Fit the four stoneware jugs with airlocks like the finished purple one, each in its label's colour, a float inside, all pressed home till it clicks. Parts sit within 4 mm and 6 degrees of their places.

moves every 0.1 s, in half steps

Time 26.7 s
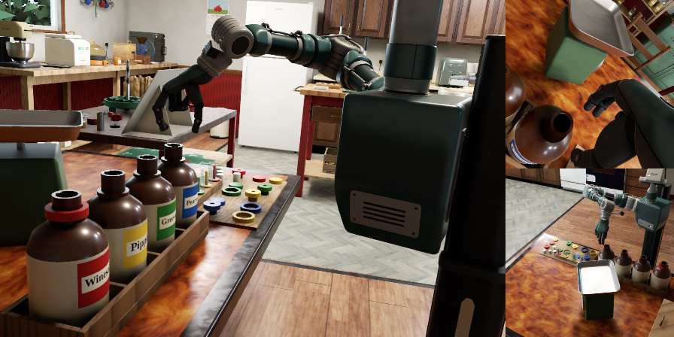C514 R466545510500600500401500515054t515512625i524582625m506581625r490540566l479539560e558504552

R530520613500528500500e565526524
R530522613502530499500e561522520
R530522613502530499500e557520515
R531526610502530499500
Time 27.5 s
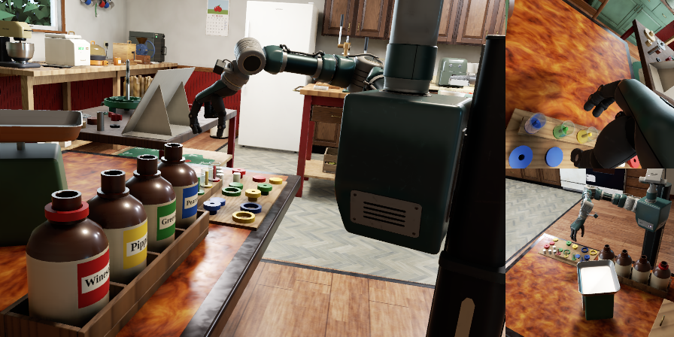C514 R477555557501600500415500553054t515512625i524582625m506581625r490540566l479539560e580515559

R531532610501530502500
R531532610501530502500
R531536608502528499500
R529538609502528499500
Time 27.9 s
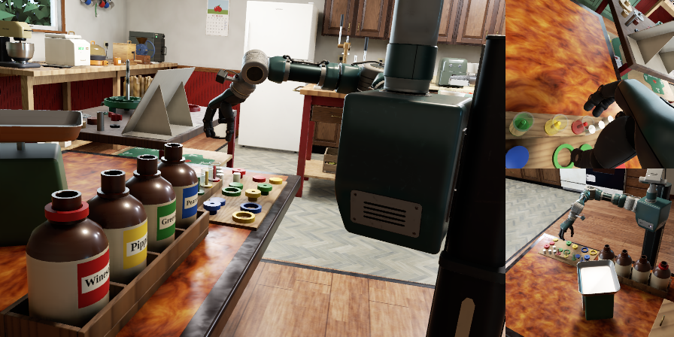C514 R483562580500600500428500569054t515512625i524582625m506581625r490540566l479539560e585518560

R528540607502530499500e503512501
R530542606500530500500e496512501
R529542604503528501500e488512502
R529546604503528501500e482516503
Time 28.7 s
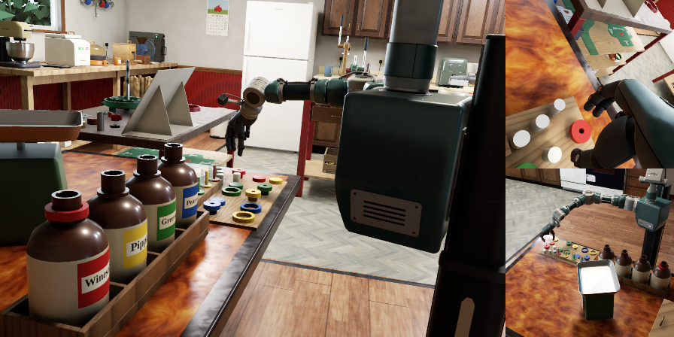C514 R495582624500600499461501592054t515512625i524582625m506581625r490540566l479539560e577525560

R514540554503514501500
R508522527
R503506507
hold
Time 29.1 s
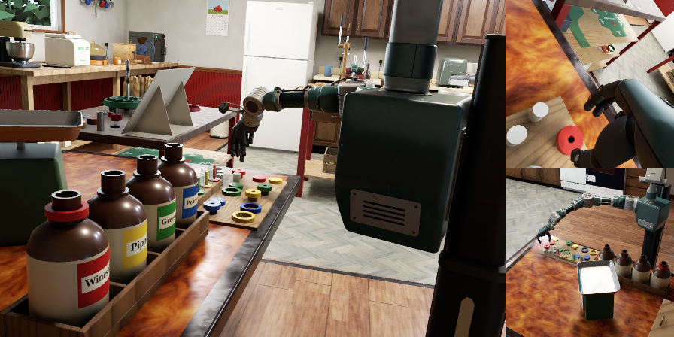C514 R497588632500600500467500594054t515512625i524582625m506581625r490540566l479539560e573528560

hold
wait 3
R498496494
hold
R500496494
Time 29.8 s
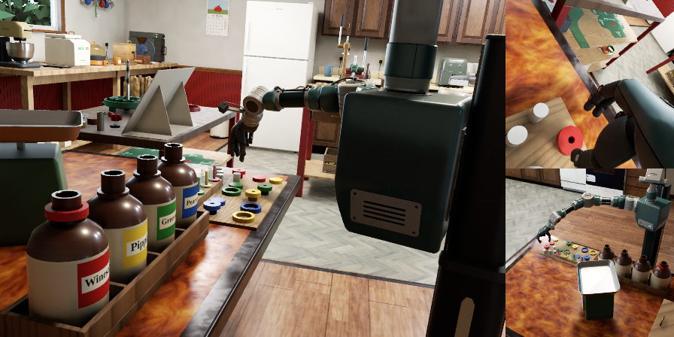C514 R496587631500600500467499594054t515512625i524582625m506581625r490540566l479539560e573528560

hold
hold
hold
R508516493t500502500i500499500m500499500
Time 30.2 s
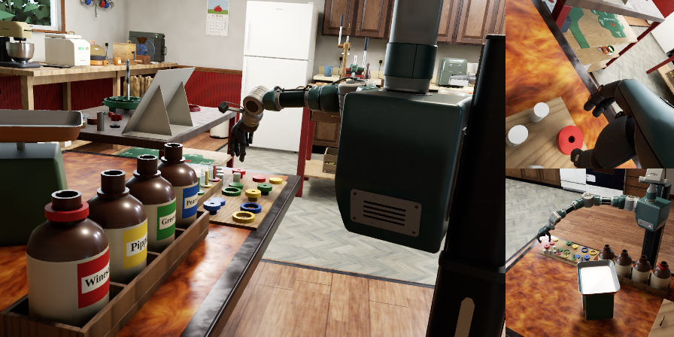C514 R496587631500600501467499594054t515512625i524582625m506581625r490540566l479539560e573528560

R514536491t501507500i500497500m500497500r500500498l500500498
R514550491499502498500t500502500i500499500m500499500r499500500l501500500
R508548493t500506499i500496500m500497500r500500499l500500499e494514500
R502538493t500498500i500499500m501500500r500500501l500500501e487508501
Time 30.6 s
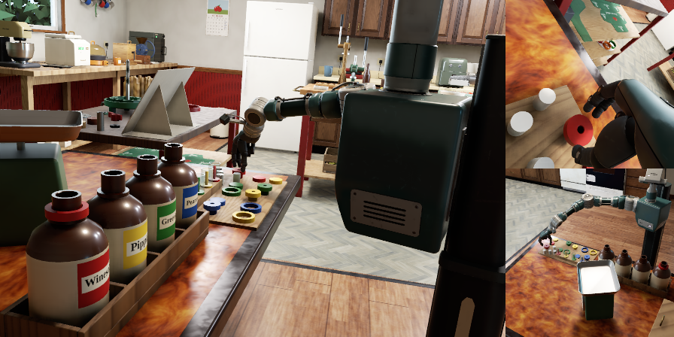C514 R498597630501600500467500594046t515518624i524578625m506579625r490540565l479539559e574531560

R502526495
R500514496i500501500m500501500
hold
R501498497
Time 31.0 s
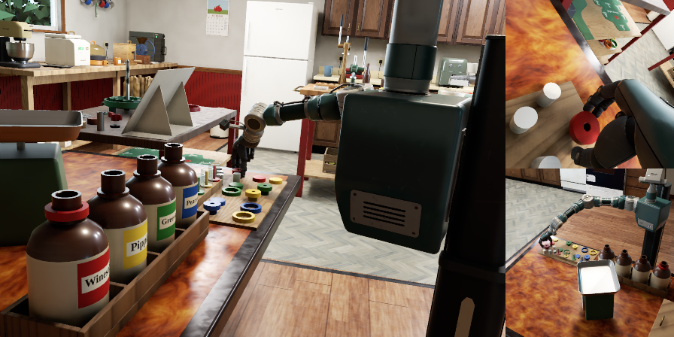C514 R498600630501600500467500594049t515514625i524579625m506579625r490540566l478539560e574532560

Rt500503500i500497500m500497500
Rt500509500i500491500m500492500
Rt500505500i500495500m500495500
Rt500506499r500500499l501500499
Rt501508498i499498499m500499499r500500497l501500497
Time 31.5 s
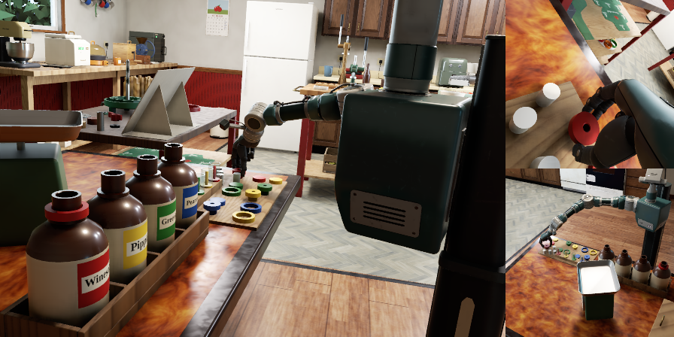C514 R498600630501600500467500594040t515519625i524575626m506574625r490540566l479539560e574532560

hold
Rt500505499i499495499m500497499r500500497l500500497
Rr500500497
Rt500506500r500500497l500500498
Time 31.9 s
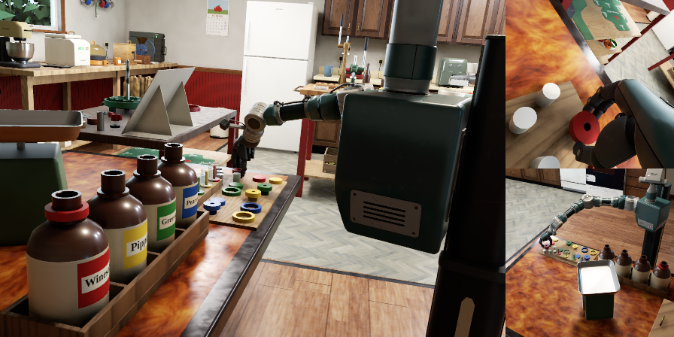C514 R498600630501600500467500594039t515520624i524575625m506574625r490540562l479539556e574532560

Rt500507499l501501498
R500484494t501508499r500501498
R500458489t501507499l500501498
R496430472500496500500t501505499i500496500m500498500r500501499
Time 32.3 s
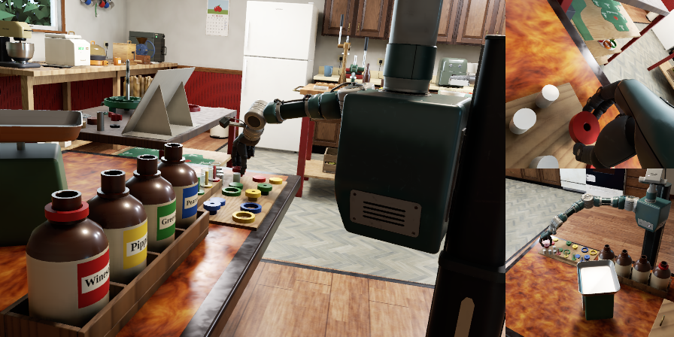C514 R498597630501600500467500595039t515520624i524575625m506574625r490541559l479540554e575530560

R491416443500488500500l500501500
R488416419500480500500l500500501
R488424402500474500500t500506499
R486432396500472500500t500507499r499501500e542476497
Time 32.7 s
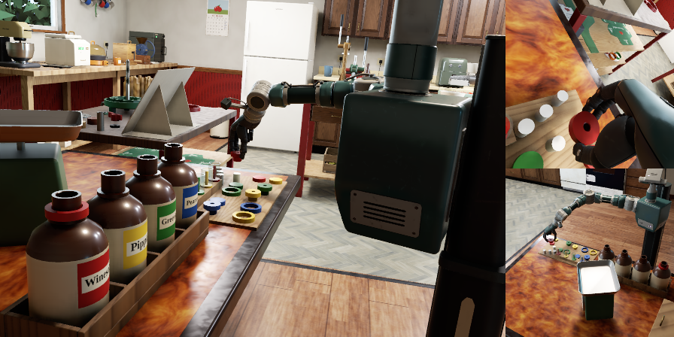C514 R496581615500600500456500590039t515520624i524575626m506574625r490541559l478541554e584525560

R484440391500470500500t501508499i499495499m500497499r499501499l500500499
R481444389500470500500
R482448387497472499500
R480450386497472499500
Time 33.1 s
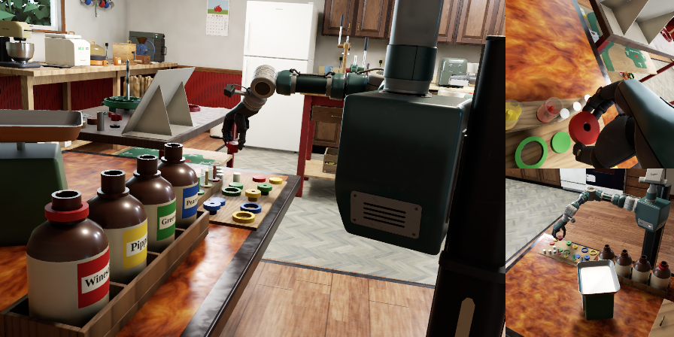C514 R493570594500600501439499579039t515520624i524574625m506573625r490542558l478541553e591522560

R480454386498472501500e506484498
R480456386500470500500
R479458384500470500500
R479460384499472498500
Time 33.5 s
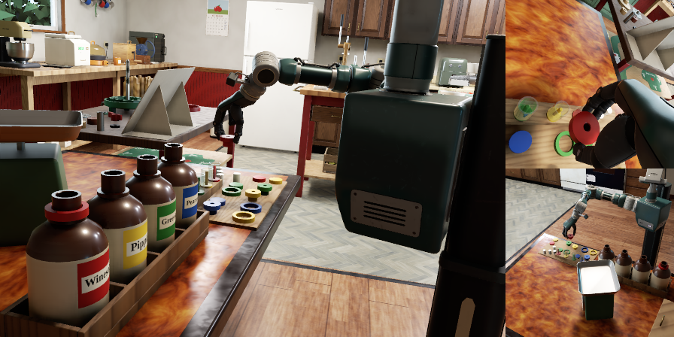C514 R489561571500600501424499566039t515520624i524574625m506573625r490542558l478541553e591519559

R479460384497472499500
R479462384498472501500t500507499i500496499e475476497
R477464385498472501500t500506500m500498500e471472496
R477464383500472500500i500497500m500499500e462470495
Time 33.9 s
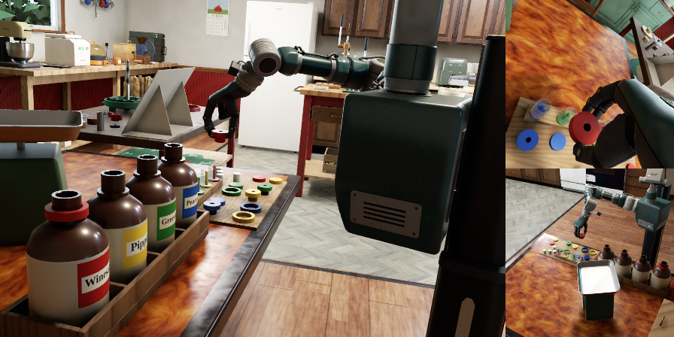C514 R485553548500600500413500550039t515519624i524574625m506573625r490542558l478541553e586514559

R477466383499470498500t501506499i499497500r500500501
R477470383500472500500l501500501
R475470383498472501500t501505499
R474470381498472501500e441470486
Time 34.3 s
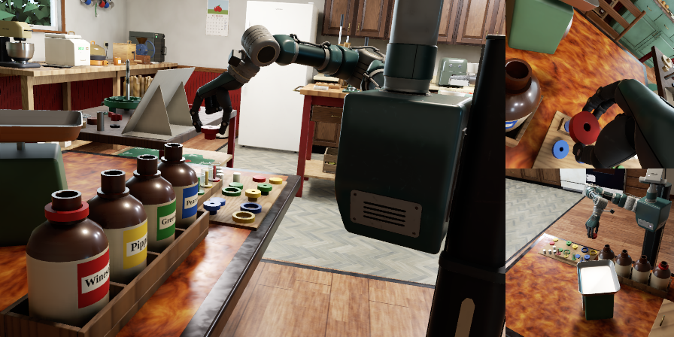C514 R480547524500600501405500532040t515520624i524575626m506574625r490542559l479541554e575509557

R472472382498472501500e437466481
R472474382500472500500e433466476
R472476382500470500500e430470473
R472476382500470500500e428470468
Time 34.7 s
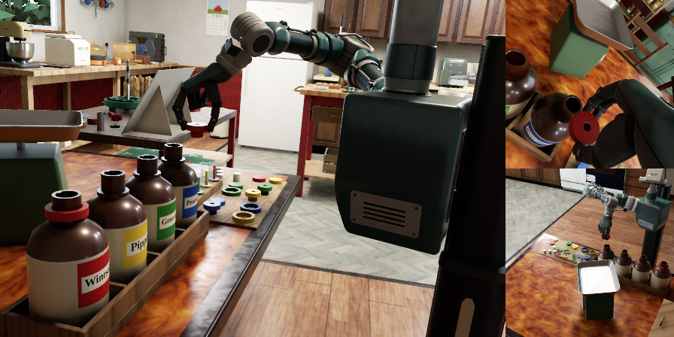C514 R475542501500600501401500512040t515520624i524575626m506574625r490542559l479541554e561501552

R470476383498472501500e426472464
R470480383498472501500e424476458
R468482384498472501500e422480453
R468484382500472500500e422484446
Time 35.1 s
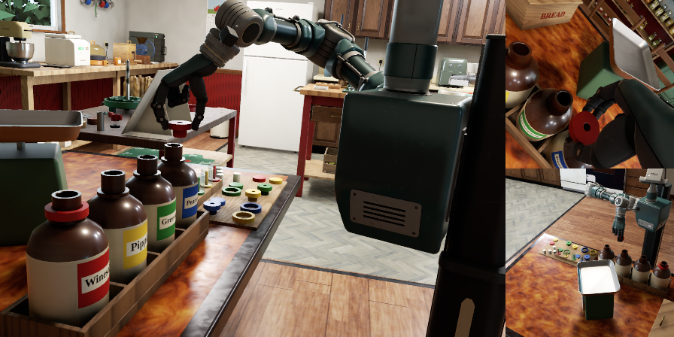C514 R469538477500600500400500492040t515520624i524575626m506574625r490542559l479541554e545495543

R466484382500472500500e422486442
R463488381498472501500e425490439
R462490384498472501500
R460494385500472500500
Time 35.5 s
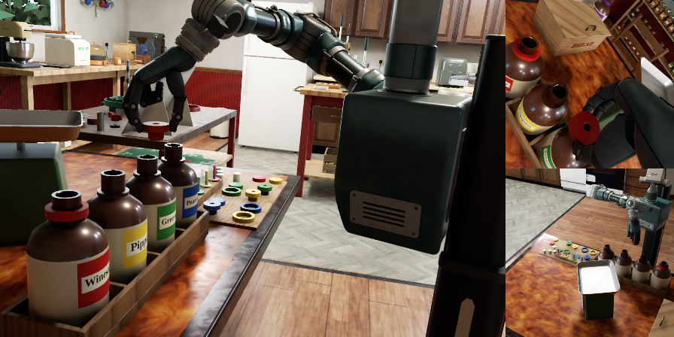C514 R461535454500600501404501473040t515520624i524575626m506574625r490542559l479541554e530493530

R458496383498472501500m500498499
R456500384498472501500e431512419
R453506387498472501500t500506499i500495499e436514415
R450510391500472500500e438522410
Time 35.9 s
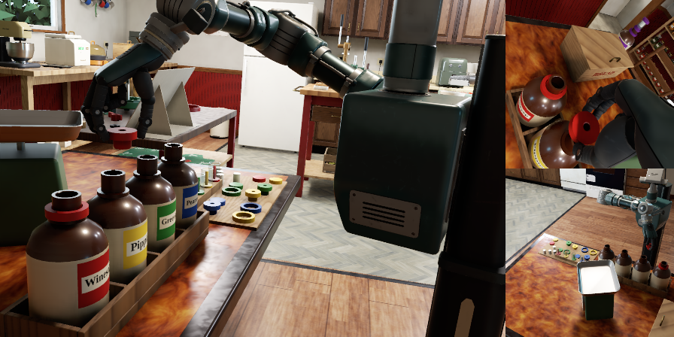C514 R452535431501600501411501454039t515520624i524575625m506574625r490542559l479541554e516495513

R445518395498472501500t500507499m500497499r500500499l500500499e441534407
R445522407498476501500e452534413
R453524428498482501500m500497500e464532428
R470516456t501508499r500501499e478524453
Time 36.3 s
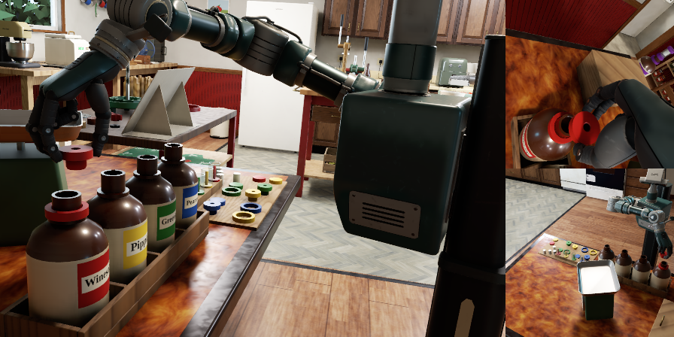C514 R441539412501600500420501440039t515520624i524574625m506573625r490542558l478541553e506501495

R487508482
R499500498t501506499m500498499
Rt501505500i499497500
Rm500499500r500499501l501500501
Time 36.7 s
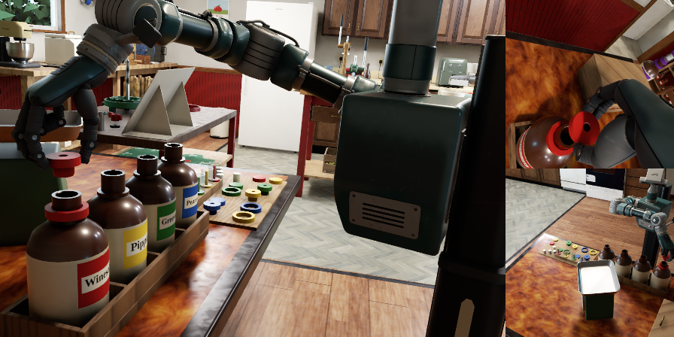C514 R440540409501600500421501439039t515519624i524574625m506573625r490543558l478541553e505502492

hold
Rt501506499
R503500501
R503500503
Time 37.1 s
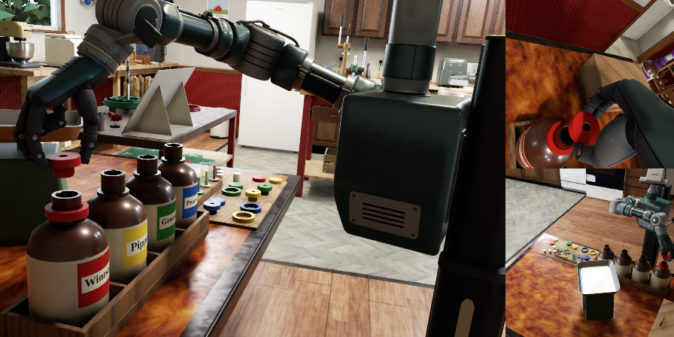C514 R440540409501600500421500439039t515520625i524575626m506574625r490542559l479540554e505502492

hold
R503498501500498500500
hold
hold
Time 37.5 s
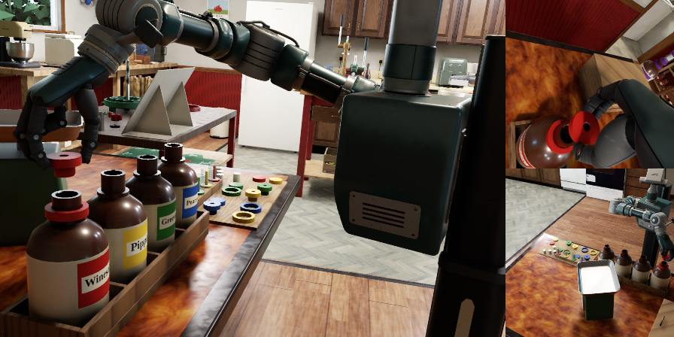C514 R440540410501600500421501438039t515520625i524575626m506574625r490542559l479540554e505502493

R504512499501500502500
R506526498
R504530500
R504526500498500501500
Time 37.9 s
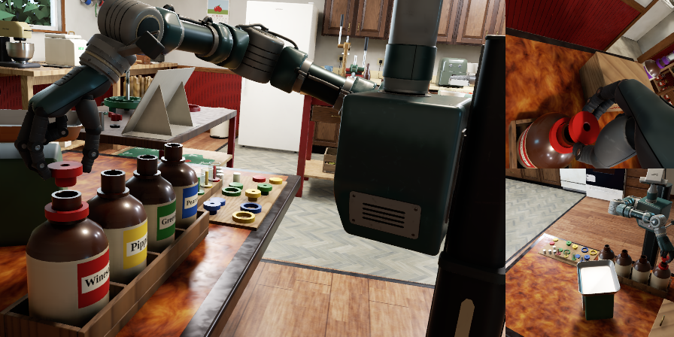C514 R440544410500600500421500438039t515520625i524575626m506574625r490542559l479540554e504504494

R504522500
R504522499
R502522499
R502522499t500504499
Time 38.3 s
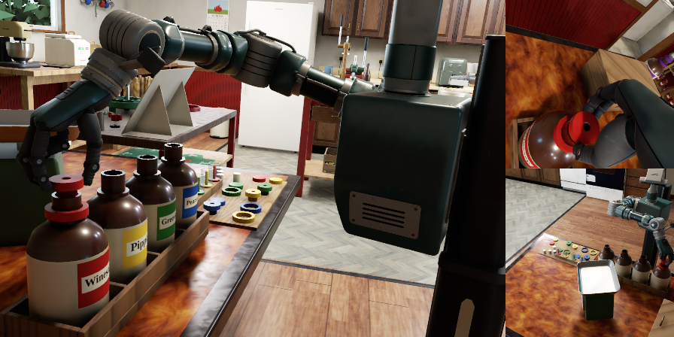C514 R440549410500600500421500438039t515520625i524575626m506574625r490542559l479540554e504507495

Rt500501500i500499500m500499500
Rt500499500i500501500m500501500
Rt500499500i500502500m500502500
R502500499t500498500i500502500m500503500
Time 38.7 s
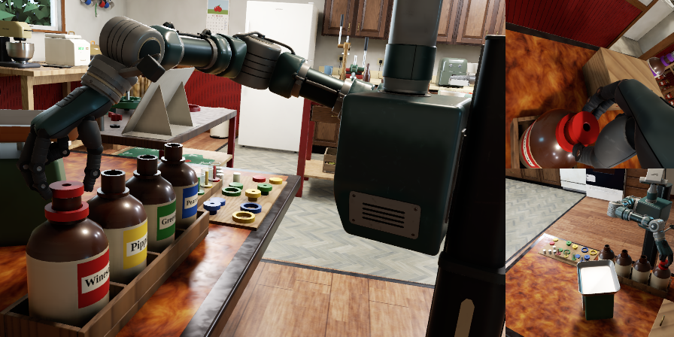C514 R440551410500600500421500438042t515518625i524576626m506575625r490542559l479540554e504507495

R502500499t500498500i500503500m500503500
Rt500497500i500502500r500500502l500500501
Rt500498500i500501500r500500503l500498503
R504496499t500499500r500501503
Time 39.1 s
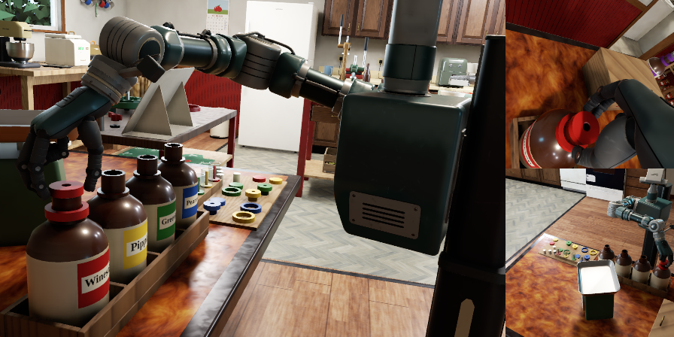C514 R440551410500600500421500438048t515516625i524579626m506578625r490542561l478539556e504507495

R504482500i500499500r500500502l501499503
R506468504r500500502e507478502
R518472513r500500502l500500502e509478514
R529488521r500500502
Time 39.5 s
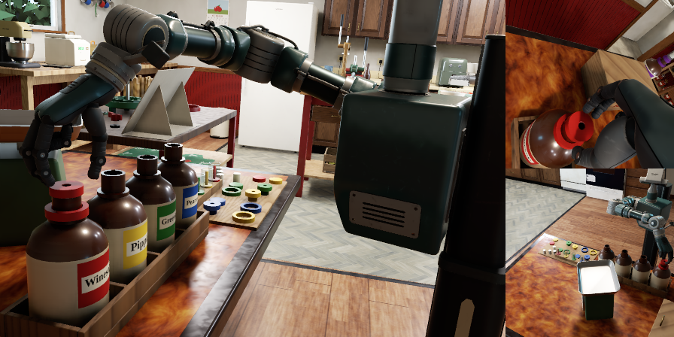C514 R442546411500600500421499438047t515515625i524578626m506578625r490542564l479539558e505504496

R529500519502500499500r500499501l500500501
R518506513r500499501
R508512503
R503518501r500499501
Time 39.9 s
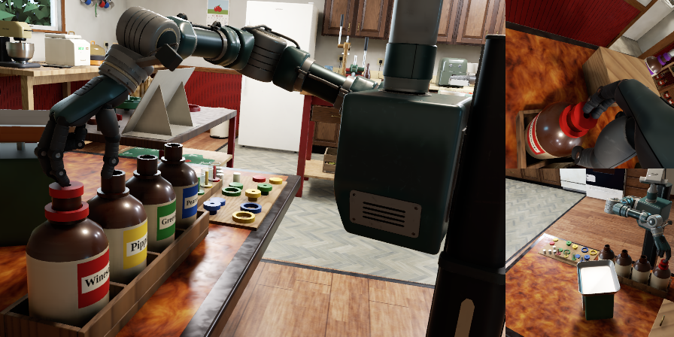C514 R445547414499600500421499438047t515515625i524578626m506578625r490541565l479539559e506504500

R503524501
R503532501
R502538499
R502544499
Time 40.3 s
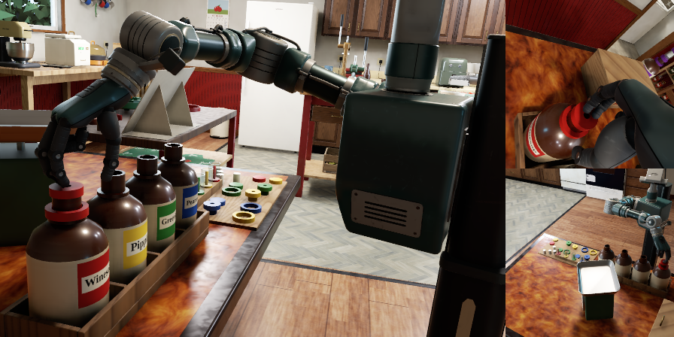C514 R445548414497600498421496438047t515515625i524577625m506578625r490540566l479539559e506505501

R502544499i499500500
R502544499
Ri499501501m501501502
hold
hold
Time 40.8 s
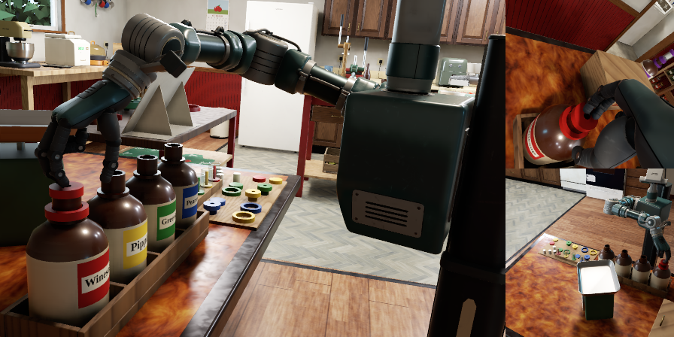C514 R445548414496600496421495438046t515515625i524577624m506577624r490540566l479539559e506506502

R503516501
R504488505t500501500
R507462529508502493500e515474511
R514442559503506497500i500499500m500499501e528466539
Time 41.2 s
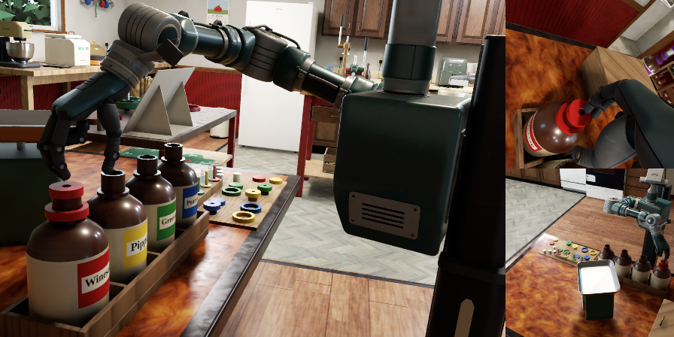C514 R445544418499600500421499439047t515516625i523578626m507578626r490540566l479539559e507504502

R524446590502516499500m499499500e540470564
R527468605502526499500m499499499e548476576
R526488614502530499500e554482580
R525496615501532497500e558488579
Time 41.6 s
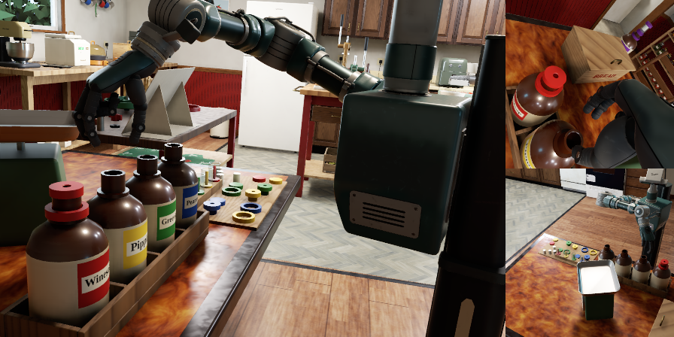C514 R450538439499600500411499454046t515516625i523577626m506577625r490540566l479539559e517498517

R525498615500532500500e561494575
R524502613500530500500e563498570
R524504613502530499500e564502566
R524506613502530499500e564504561
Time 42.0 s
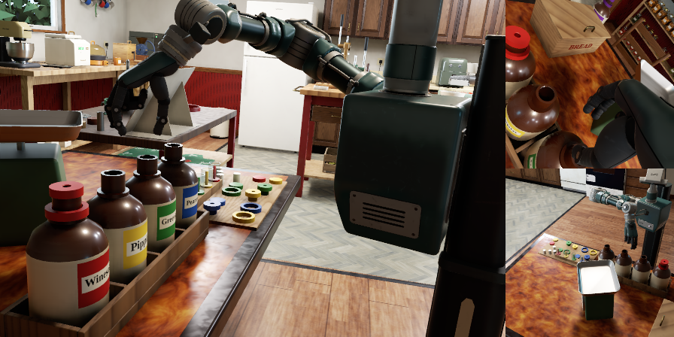C514 R455538463500600500403499474046t515516625i523577626m506577625r490540566l479539559e529497532

R524508613502532499500e565508557
R524510613502532499500e565510552
R524514613502530499500e565514548
R523514611500530500500e566516543
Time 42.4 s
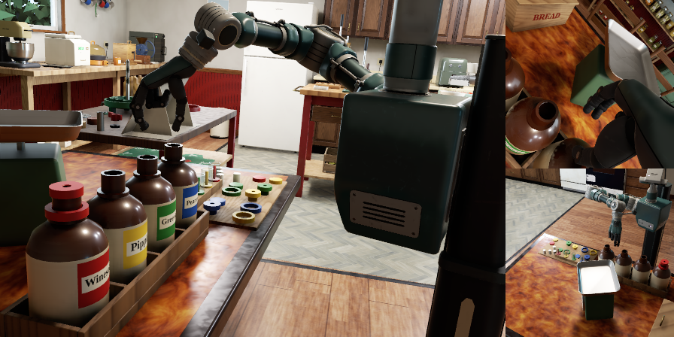C514 R459540487499600500400499495046t515516625i523577626m506577625r490540566l479539559e543499543

R523516611500530500500e564518540
R523516611502532499500
R523520611502532499500
R523520611502532499500
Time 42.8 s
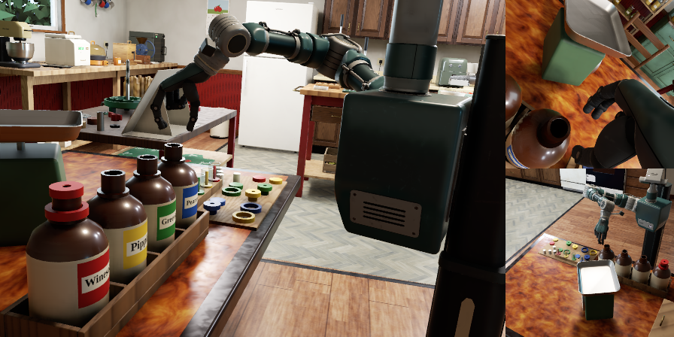C514 R464544510499600500402499518046t515516625i523577626m506577625r490540566l479539559e556503551

R523522611502530499500e556522524
R523522611502530499500e553520520
R522524609500530500500e550522517
R522528609500532500500e544524515
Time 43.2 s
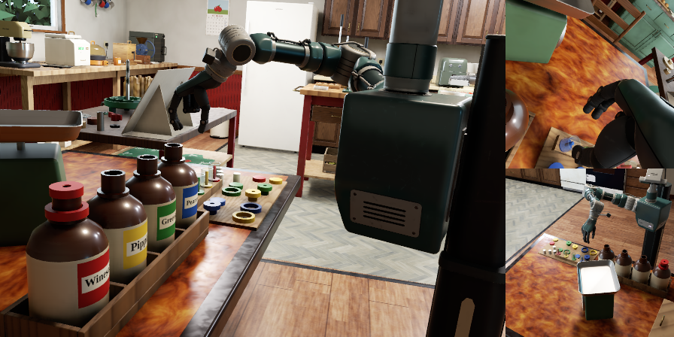C514 R468549533500600499408500538046t515516625i523577626m506577625r490540566l479539559e566507556

R522530609502532499500e539524513
R522530607502532499500e534522511
R522534607502530499500e531524509
R522538607500530500500e524524508
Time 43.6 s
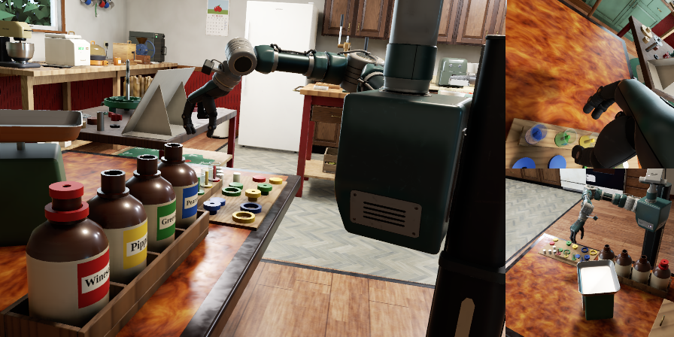C514 R472556556500600500418500557046t515516625i523577626m506577625r490540566l479539559e573512558

R523540605500530500500e522522507
R522544603502532499500
R522546603503532501500
R521552599503532501500
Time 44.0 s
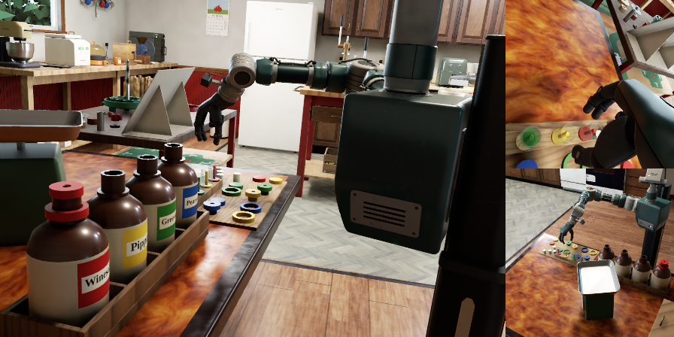C514 R476565578500600500433500574046t515516625i523577626m506577625r490540566l479539559e577516559

R520556597500530500500
R519560589502528499500e488520502
R515554573503522501500e490518502
R511542551503516501500e492516501
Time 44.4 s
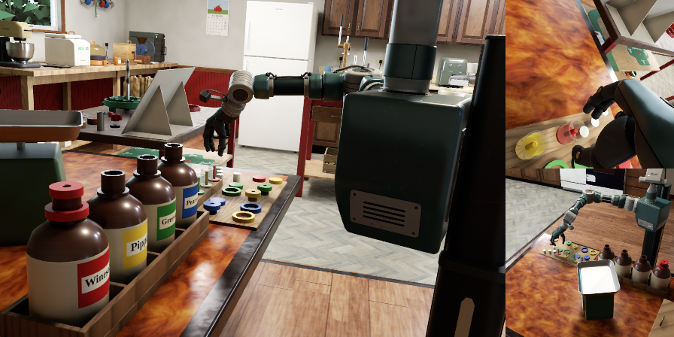C514 R480577595500600500447500585046t515516625i523577626m506577625r490540566l479539559e576521560

R507524525e492510501
hold
hold
hold
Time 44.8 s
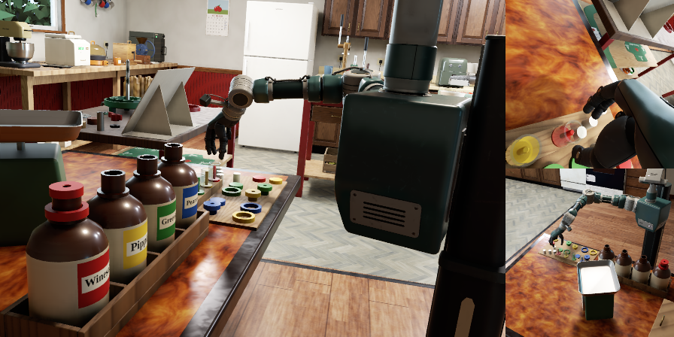C514 R480579597500600500449500586046t515516625i523577626m506577625r490540566l479539559e575522560

hold
hold
hold
R500496496
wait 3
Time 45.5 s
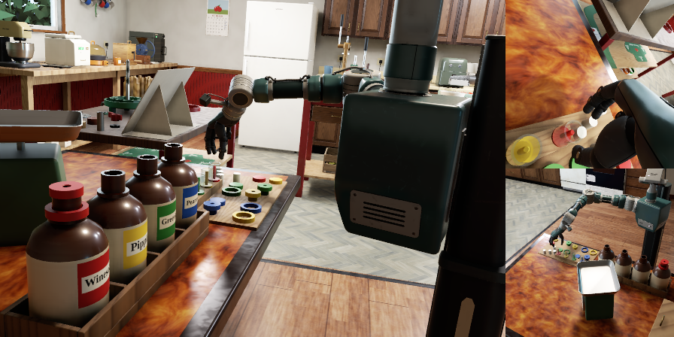C514 R480578597500600500449500586046t515516625i523577626m506577625r490540566l479539559e575522560

R499518496t500503500i500497500m500498500
R499538496499500498500t500504500i500498500
R499550496t500502500i500498500
R499546498
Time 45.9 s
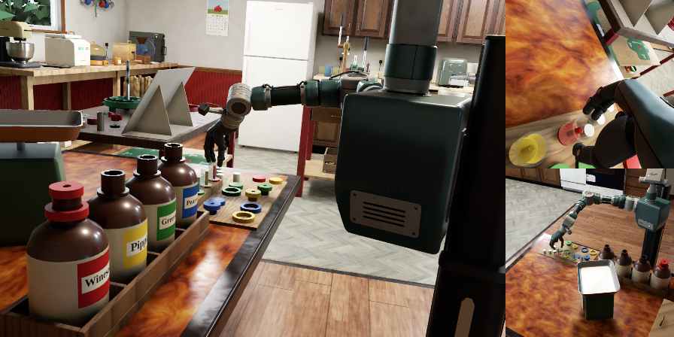C514 R480586597501600500448500586041t515519625i523575626m506575625r490540566l479539559e574524560

R501538497
R501526497
R500512496
hold
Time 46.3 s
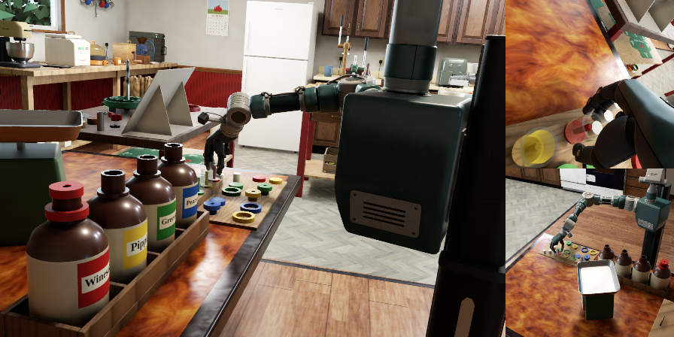C514 R480591597501600500448500586041t515519625i523575626m506575625r490540566l479539559e573526560

hold
Rt500502500i500497500m500497500
Rt500508500i500491500m500492500
Rt500509500m500491500
Rt500505499i500497499m500498499r500500499l500501500
